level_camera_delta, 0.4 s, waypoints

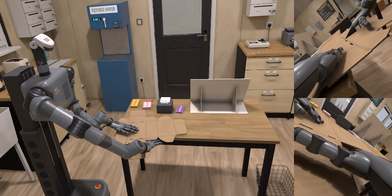R -68 982 1175, 8 97 21, 58 -22 78, 96, tips 124 3 33, 33 143 97, 6 153 101, -22 144 97. L -245 961 1348, 23 97 -1, -97 23 5, 31, tips 58 -104 74, 34 -145 94, 6 -157 97, -22 -146 95. Base. Camera 1725, -4 44 90, 100 8 0

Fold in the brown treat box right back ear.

R501501500t500498499i500501499r500500501 L500513497500507504485t500500500i500502503m500506508r500502503
